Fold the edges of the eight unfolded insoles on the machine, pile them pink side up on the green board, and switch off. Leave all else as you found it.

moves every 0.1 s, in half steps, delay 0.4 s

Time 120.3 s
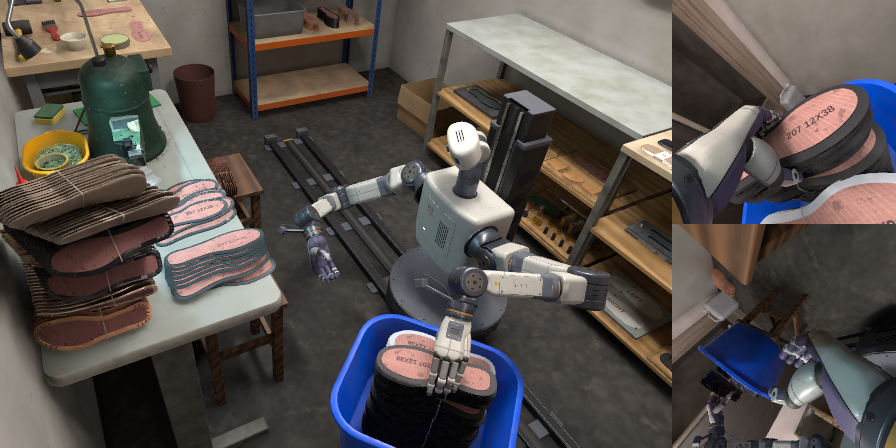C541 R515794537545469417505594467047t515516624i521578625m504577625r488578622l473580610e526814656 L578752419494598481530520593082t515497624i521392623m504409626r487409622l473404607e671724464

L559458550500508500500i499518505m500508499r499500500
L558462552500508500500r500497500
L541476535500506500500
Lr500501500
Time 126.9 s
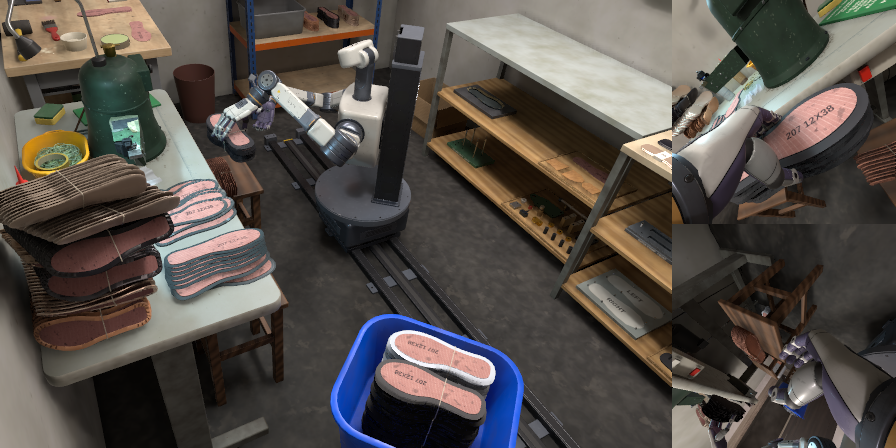C541 R430794767485469406483594471047t515516624i521578625m504577625r488578622l473580610e511814854 L427736636482598489584521550082t515496624i520390622m504408626r487409621l472405607e519727610

L508550490496500505500e513552488
L509560486496500505500i500512504r500499500e565494495
L514574479496500505500
L517590474496500505500
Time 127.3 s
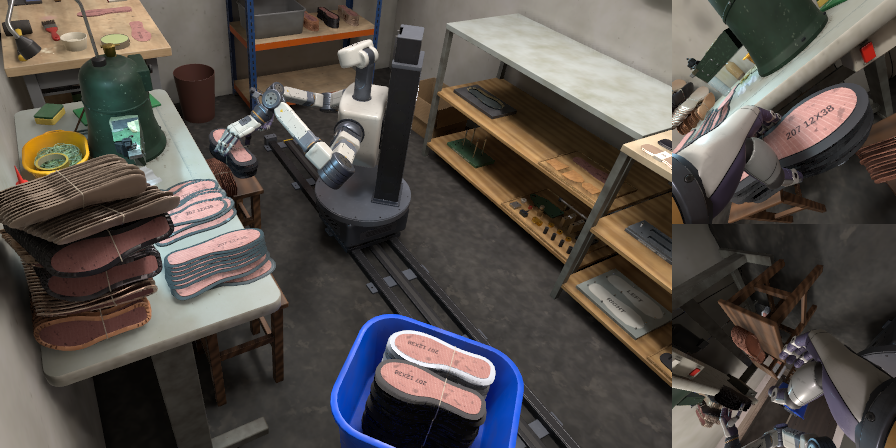C541 R430794767485469406483594471047t515516624i521578625m504577625r488578622l473580610e511814854 L429751632478597488584525549082t515496624i520390622m504408626r487408621l472405607e518748602

L517600474497502508500i499512504r501502500l500501500
L516604472497502508500
L514602471497502508500e550478515
L505602472496502505500r500499500l499499500e525486509
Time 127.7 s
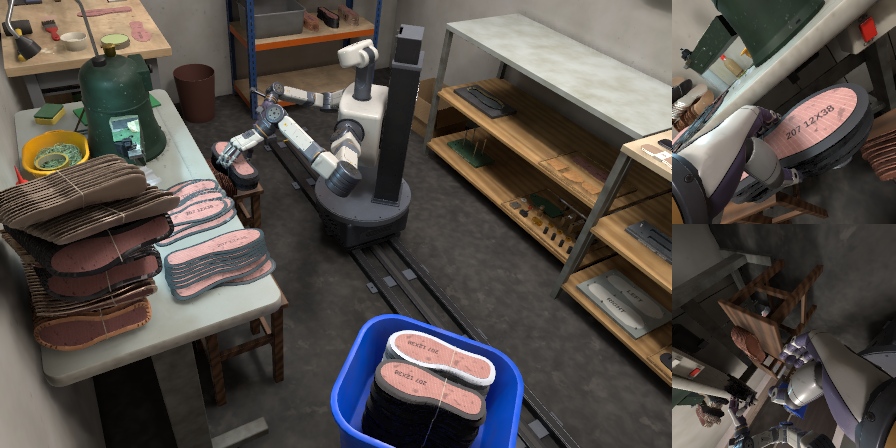C541 R430794767485469406483594471047t515516624i521578625m504577625r488578622l473580610e511814854 L430763629475596485583529548082t515496624i521390622m504408626r487408621l472405607e527750601

L493600470
L479598469
L468596465503500499500r500502500
L457592464504502495500
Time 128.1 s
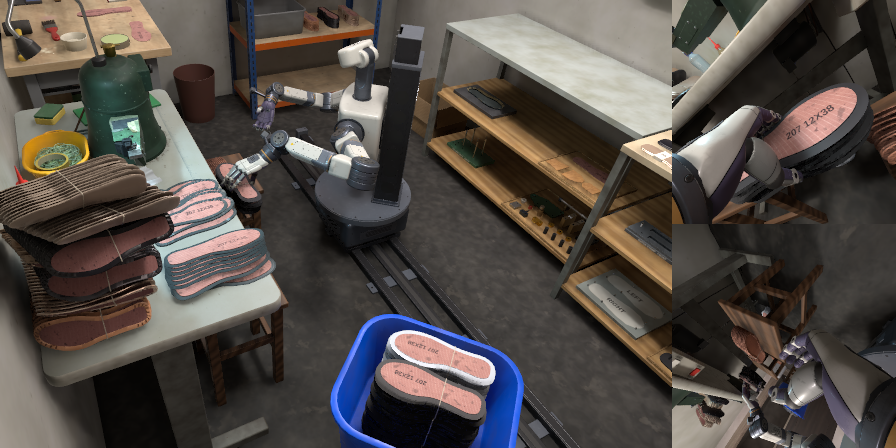C541 R429794767485469406483594471047t515516624i521578625m504577625r488578622l473580610e511814854 L433787623470594483582535546082t515496624i521391623m504408626r488409621l473405607e543745603

L451590464503502492500
L449590463503502492500t503457492r500500501
L449590463504500495500
L449588463504500495500r500502500
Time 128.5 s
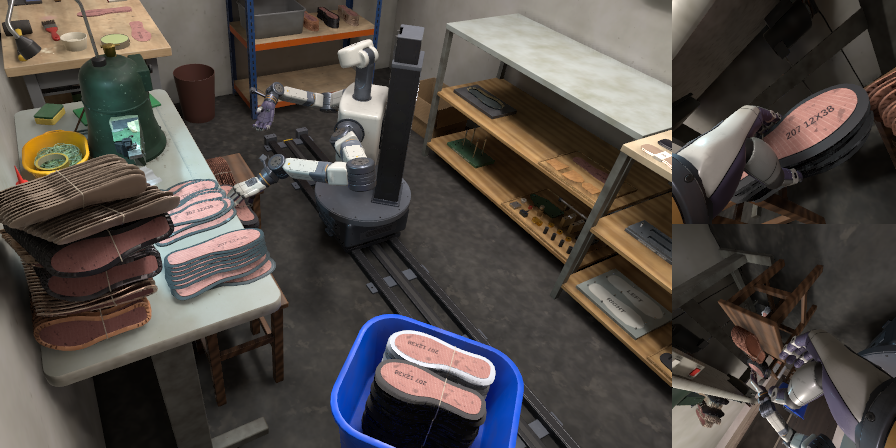C541 R430794767485469406483594471047t515516624i521578625m504577625r488578622l473580610e511814854 L428807616470594484582534545082t514496624i521390623m504408626r488408621l472404606e536749601

L449590463502502494500
L449590463502502494500r500503500
L449586463504500495500r500501500
L444586461504500495500
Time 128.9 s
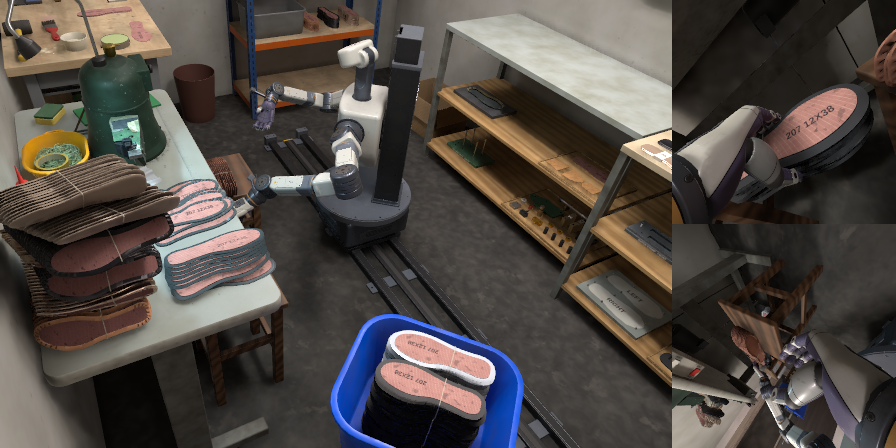C541 R430794767485469406483594471047t515516624i521578625m504577625r488578622l473580610e511814854 L418826609475596487585529545082t514496624i521390623m504408626r488408622l472404606e523757600

L440582460502500494500
L437578457501502496500
L434572454
L435566454
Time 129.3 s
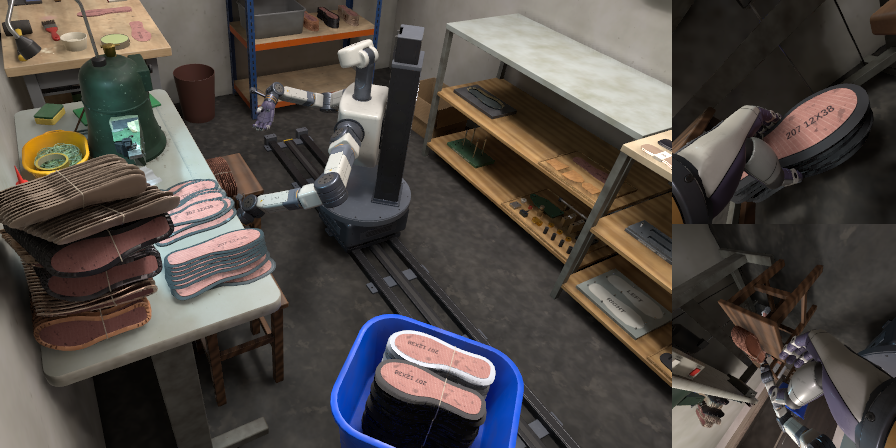C541 R430794767485469406483594471047t515516624i521578625m504577625r488578622l473580610e511814854 L410843603478597489586524544082t514496624i521390623m504408626r488409622l472404606e513764600

L439562457499500502500
L447556465
L459550473499500502500
L472546482
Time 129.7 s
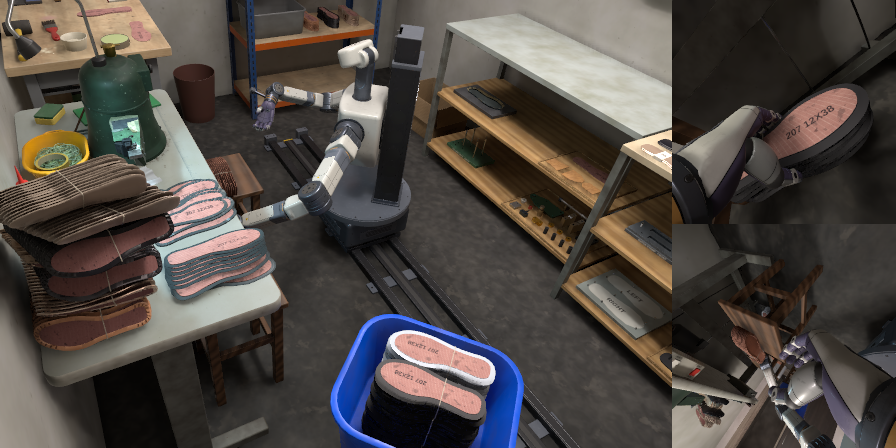C541 R430794767485469406483594471047t515516624i521578625m504577625r488578622l473580610e511814854 L396862593482598491588520543082t514496624i521390623m504408626r488408622l472404606e497780606

L487542489
L495534496
hold
L500502500t504457492r500502500l501500500
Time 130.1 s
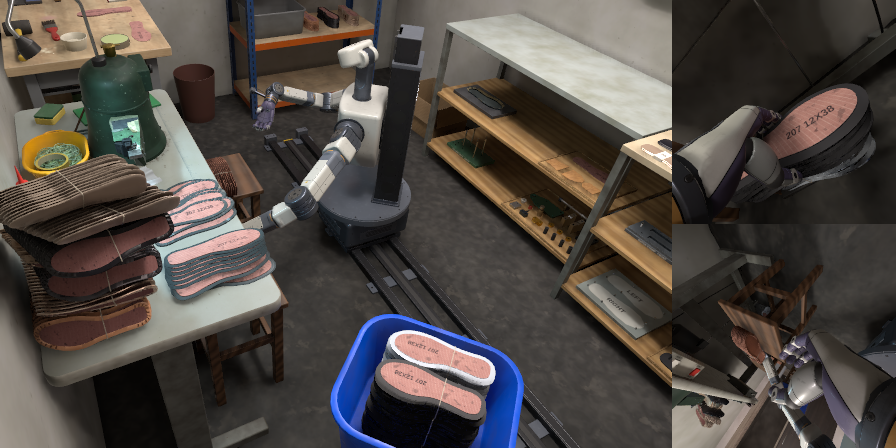C541 R429794767485469406483594471047t515516624i521578625m504577625r488578622l473580610e511814854 L387873588482598491588520543082t514496624i521390623m504408626r488408622l472404606e488789612

hold
hold
hold
Lm500511499l499500500
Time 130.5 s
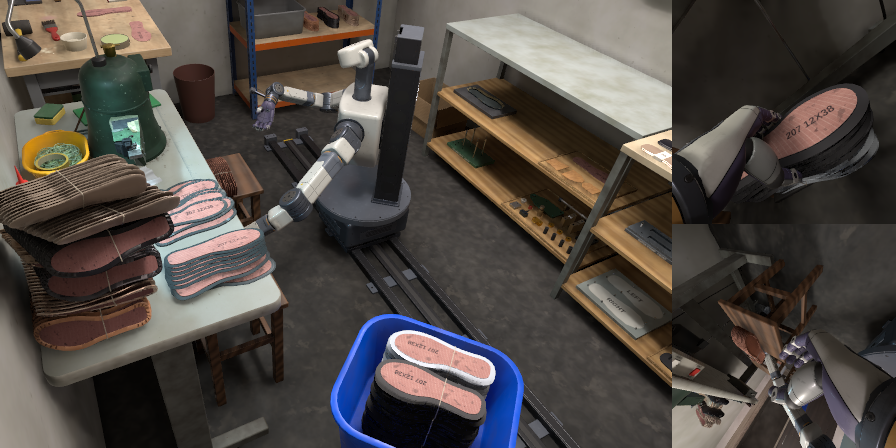C541 R429794767485469406483594471047t515516624i521578625m504577625r488578622l473580610e511814854 L386881587481598491588521543082t514496624i521390623m504408626r488408622l472404606e484794616

L499494497
hold
hold
hold
L498498499
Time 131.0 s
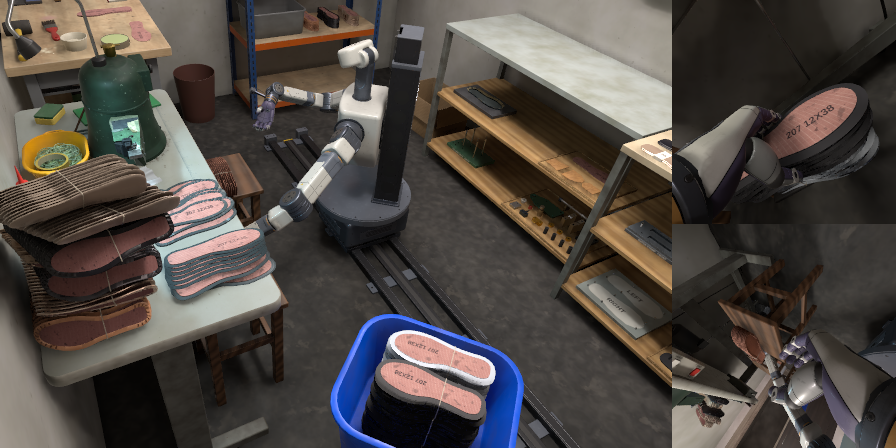C541 R429794767485469406483594471047t515516624i521578625m504577625r488578622l473580610e511814854 L386881586481598491588521543082t515496624i521390622m504408626r488408622l473403606e484795616

L498502499
L500506500
L502510501
L500508500
L500508500
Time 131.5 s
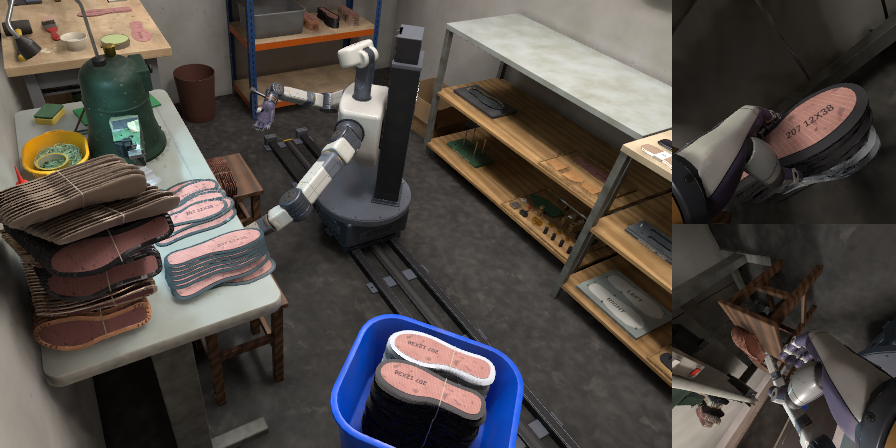C541 R430794767485469406483594471047t515516624i521578625m504577625r488578622l473580610e511814854 L386880586481598491588521543082t515496624i520390622m504408626r488409622l473404606e484794616

L500508500
L500510500
L500510500t501458492m501511499
L500510500
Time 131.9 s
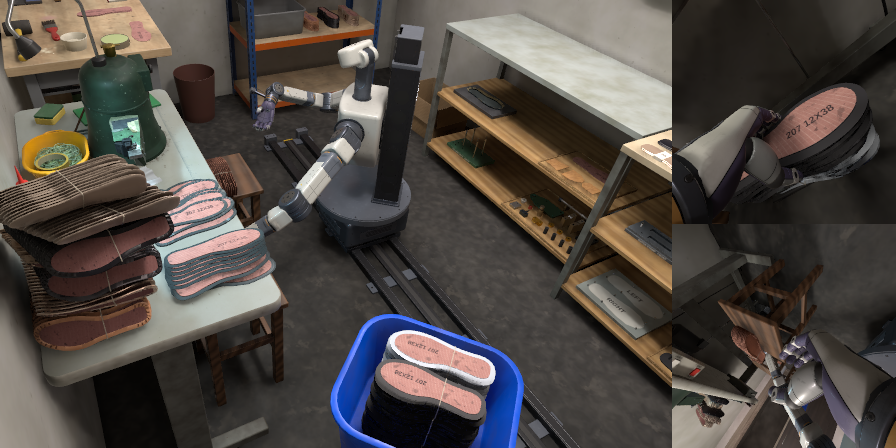C541 R429794767485469406483594471047t515516624i521578625m504577625r488578622l473580610e511814854 L385883586481598491588521543082t515496624i520390622m504408626r488409622l473404606e483796617

L500510500
L500498500500500500500
hold
hold
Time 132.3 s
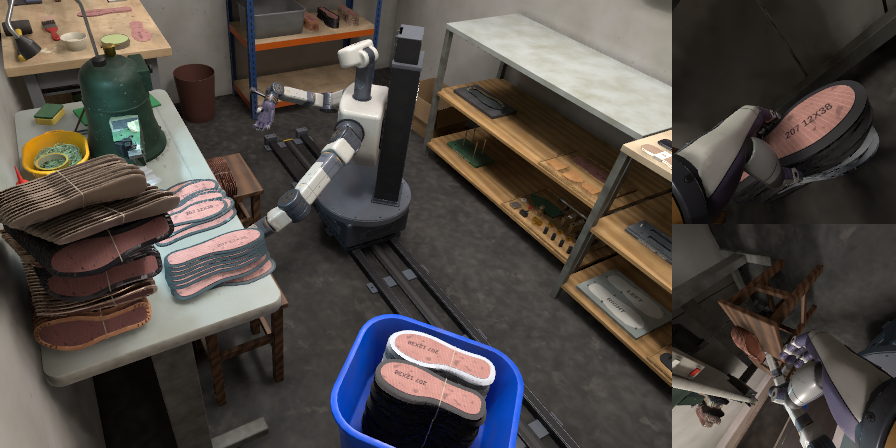C541 R430794767485469406483594471047t515516624i521578625m504577625r488578622l473580610e511814854 L385885586481598491588521543082t516495624i520389622m504408626r488408622l473404607e483798618

L502498501
hold
hold
L500500500499500497500t501465496i500510504m501509499
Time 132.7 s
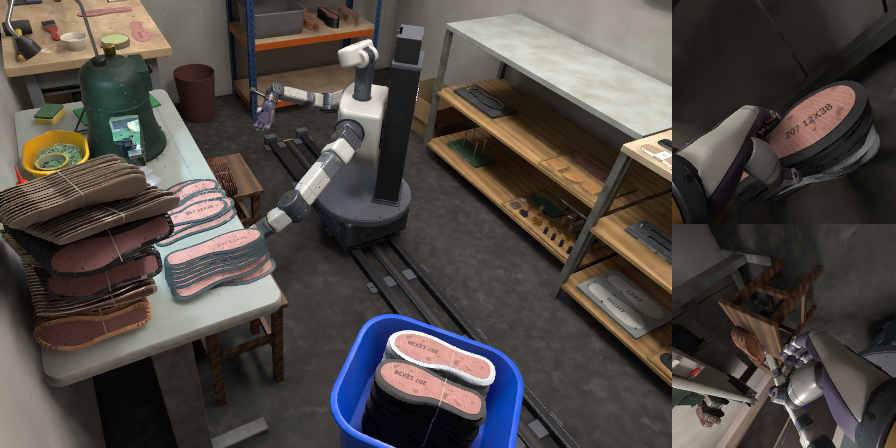C541 R430794767485469406483594471047t515516624i521578625m504577625r488578622l473580610e511814854 L385885586480598491588522543082t515495624i520389622m504407626r488408622l473404607e483798619

L501504498t500487500i500504502m500503500r500501500
Lt500501500i500499499m500499500r500499500
Lt500503499i500496498m500497500r500497500l500497499
Lt500504499i500492495m500495500r500495500l500496498
Lt500517498i500487491m500485499r500489500l499489494
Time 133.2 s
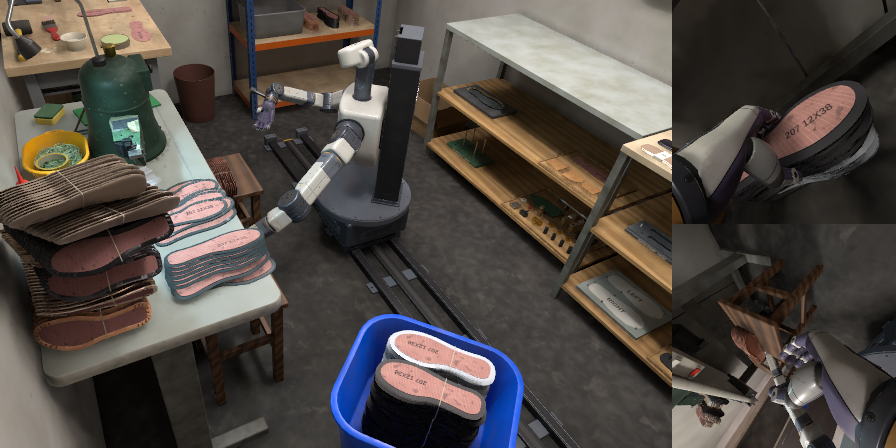C541 R430794767485469406483594471047t515516624i521578625m504577625r488578622l473580610e511814854 L385885586481598491588521543082t515495624i520390622m504407626r488408622l473404606e483798619

L499500502t501527493i501482485m500476491r500477493l499480485
Lt499521492i501487489m500481492r500481493l500484488
Lt498511493i501492492m500490494l500494495
Lt497503497i500499499m500498499r500495498l500498499
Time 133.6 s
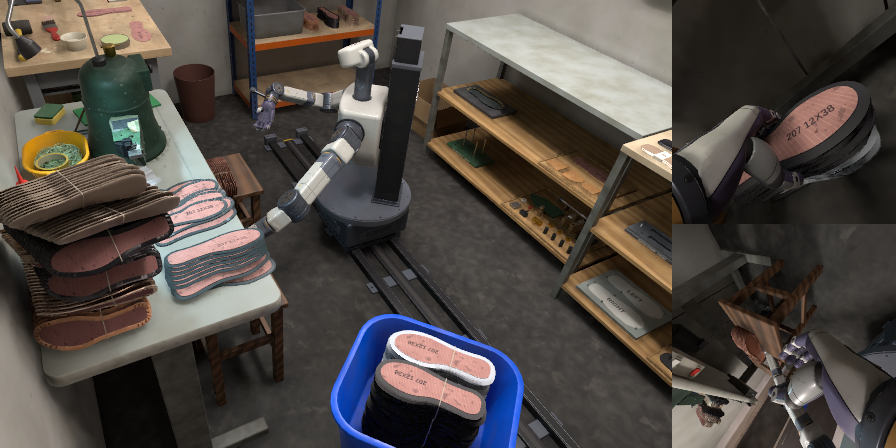C541 R430794767485469406483594471047t515516624i521578625m504577625r488578622l473580610e511814854 L386886586481598491588521543089t515499624i520388621m504404626r488405622l473402605e482798619

Lt500500499i500504503r500498499
Lt502499500i500508506
Li500509507
Li500508506
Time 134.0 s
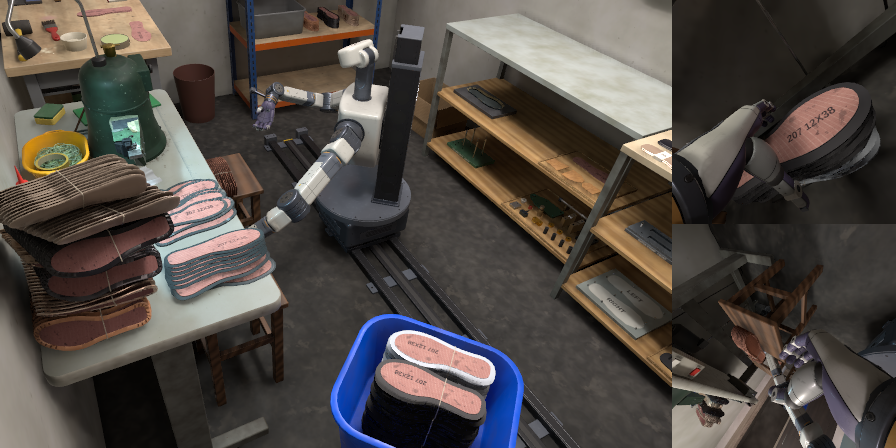C541 R430794767485469406483594471047t515516624i521578625m504577625r488578622l473580610e511814854 L385886586481598491588521543096t514525616i521370607m504381618r487383615l473386595e482798619

hold
hold
hold
hold
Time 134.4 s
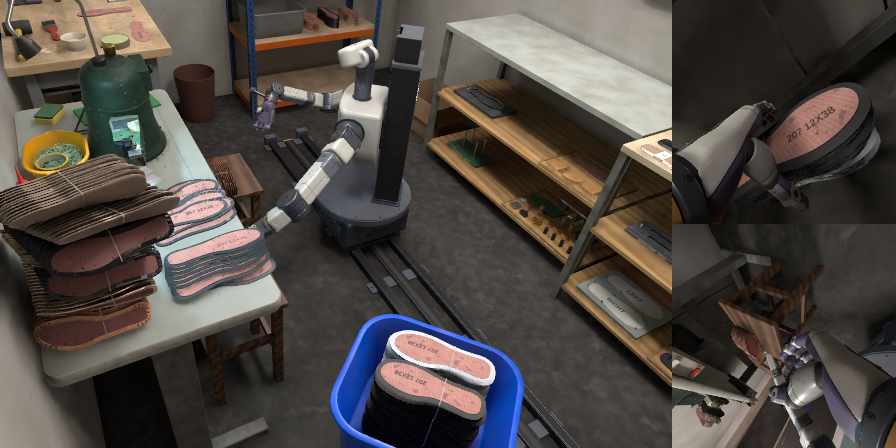C541 R430794767485469406483594471047t515516624i521578625m504577625r488578622l473580610e511814854 L385886586481598491588521543096t515525616i521378614m504382618r487381614l472385594e482798619

hold
hold
L502502501
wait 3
L501474503
L503448503
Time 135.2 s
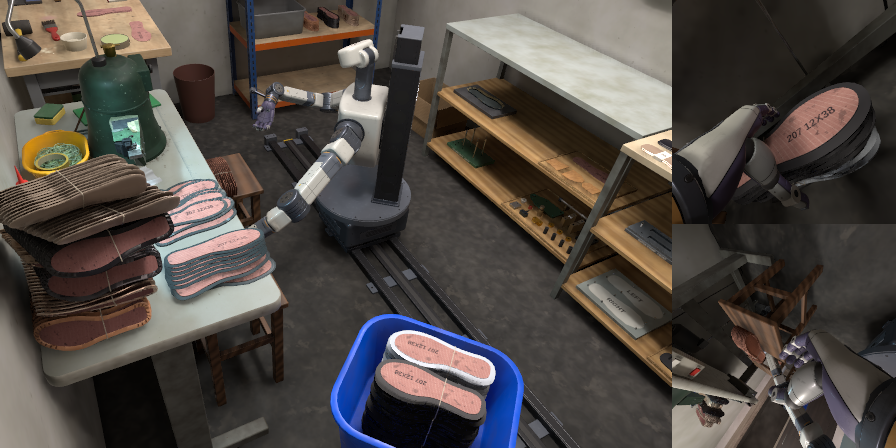C541 R430794767485469406483594471047t515516624i521578625m504577625r488578622l473580610e511814854 L385886586481598491588521543096t515524616i521382617m504382618r487381614l472385594e482798619

L507428505499500502500
L511430510501500503500
L524432517501500504500
L534432524498498506500
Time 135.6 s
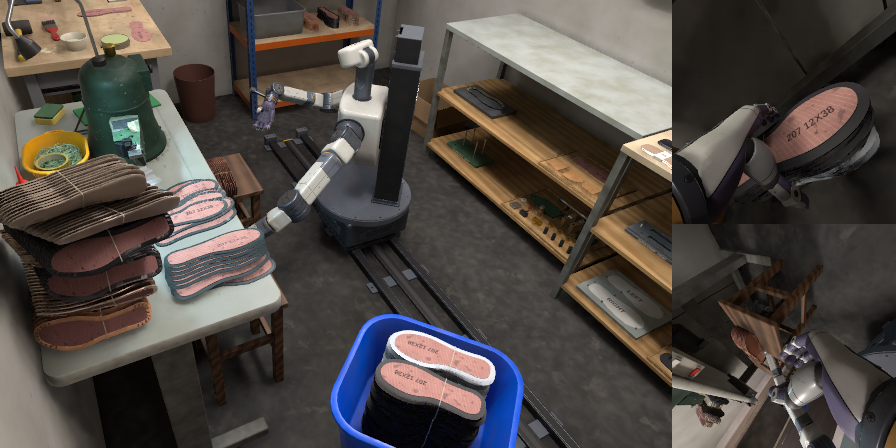C541 R429794767485469406483594471047t515516624i521578625m504577625r488578622l473580610e511814854 L386885586481598491588521543096t515524616i521382617m504382618r487381614l472385594e483797618

L545432535495496507500
L554430544495496507500
L561430549495496507500
L561434549497496508500
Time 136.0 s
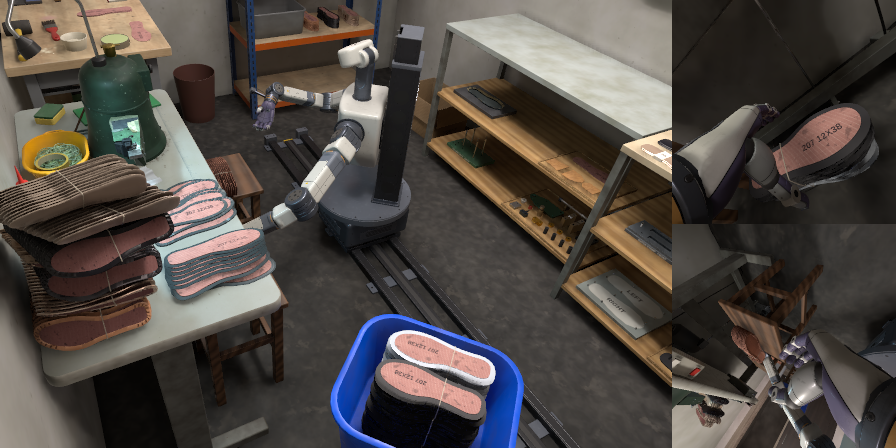C541 R430794767485469406483594471047t515516624i521578625m504577625r488578622l473580610e511814854 L388871588480597491587522543096t515524616i521382617m504382618r487381614l472385594e491788610

L542460532498496506500
L519486513
hold
hold
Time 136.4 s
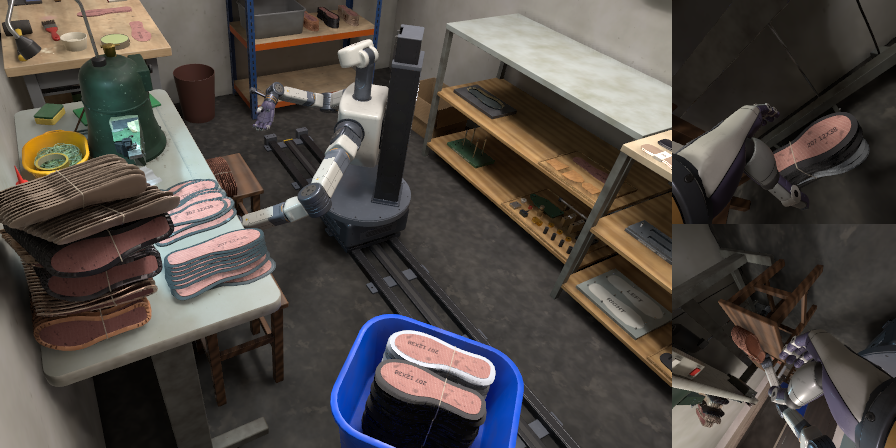C541 R430794767485469406483594471047t515516624i521578625m504577625r488578622l473580610e511814854 L398856596475596486585529545096t515524616i521382617m504382618r487381614l472385594e503776603

hold
L517464517499500502500t500497502i500505503m500505503r500505503l500504503
L534426535499500504500
L546402544496500505500t500497502i500504503m500505503r500504503l500504504
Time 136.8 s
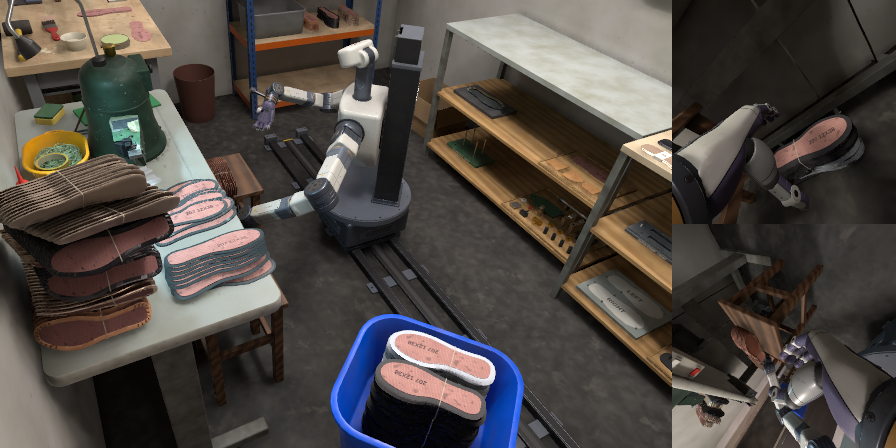C541 R430794767485469406483594471047t515516624i521578625m504577625r488578622l473580610e511814854 L403851600472595485583531546096t515524616i521382617m504382618r487381614l472385594e507771602

L546406546497500503500t500497502i500503503m500503502r500503502l500503503
L546406546496500505500t500497502e556448496
L546404546498500506500t500497501e555452500
L548406544498500506500i500502500
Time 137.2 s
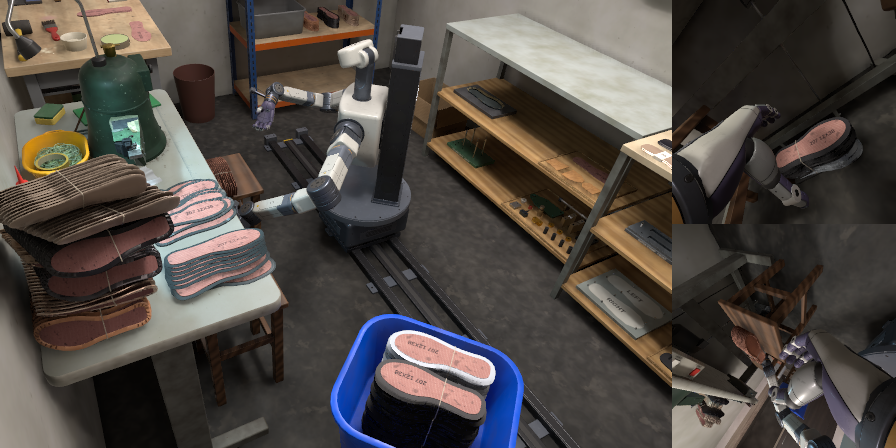C541 R430794767485469406483594471047t515516624i521578625m504577625r488578622l473580610e511814854 L408841604471594484582533546096t515522618i521386619m504386621r487386617l472388596e513763600

L546408544497500503500t500498501
L546404546497500503500
L543406547497500503500
L537412551499502504500
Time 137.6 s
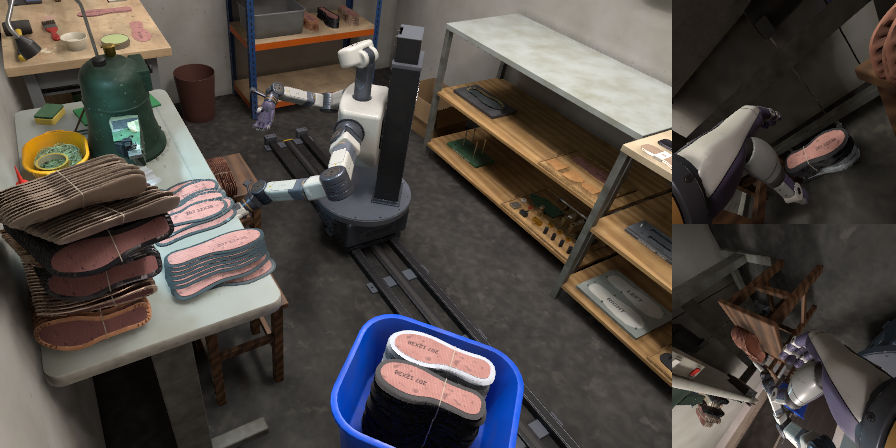C541 R430794767485469406483594471047t515516624i521578625m504577625r488578622l473580610e511815854 L415825612467593482581537545096t515519620i521388622m504388622r488388618l472391599e521755600

L525424557499502504500
L504440567
L484456575
L465474587501502498500
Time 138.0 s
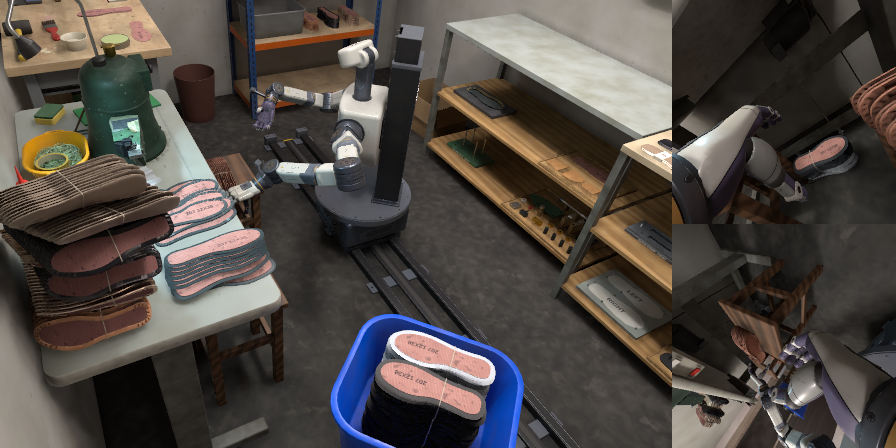C541 R430794767485469406483594471047t515516624i521578625m504577625r488578622l473580610e511814854 L425806621465591480580541545096t515517621i521390621m504388622r487388619l472391599e530746602

L453484594501502496500
L445490597501502496500
L445492597501502496500e337650549
L445492597501502496500
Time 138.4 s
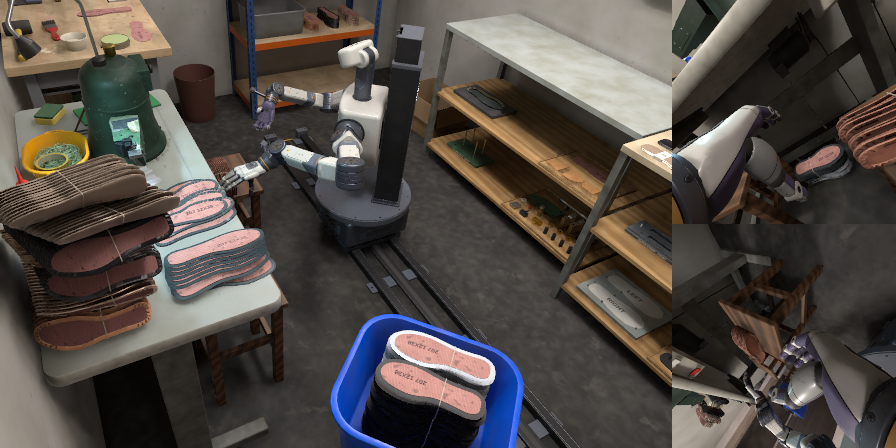C541 R430794767485469406483594471047t515516624i521578625m504577625r488578622l473580610e511814854 L426792636463591480579542544096t515517621i521390621m504388622r487388619l472391599e522752601

L443492603501502496500
L444494601501502496500
L447492598
L466494562501502498500
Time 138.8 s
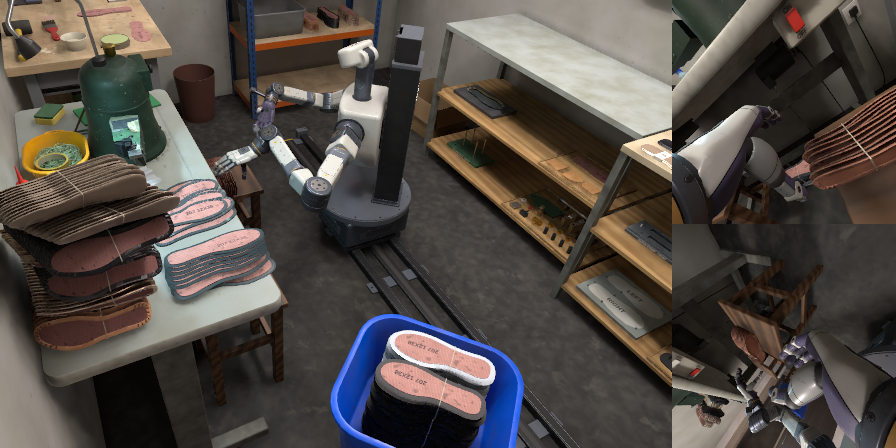C541 R430794767485469406483594471047t515516624i521578625m504577625r488578622l473580610e511814854 L415790655465592481581540543096t515517621i521390621m504388622r487388619l472391599e491780608

hold
hold
L500502500
hold
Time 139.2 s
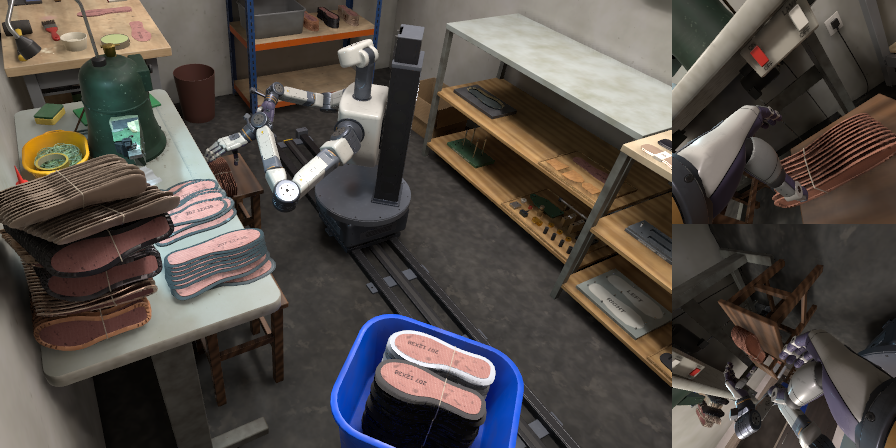C541 R430794767485469406483594471047t515516624i521578625m504577625r488578622l473580610e511814854 L405788675467593483583537542096t515517621i521390621m504388622r487388619l472391599e470790626

L496518499503500499500
L491546495505500493500
L490566492505500491500e520514486
L491566495505500493500
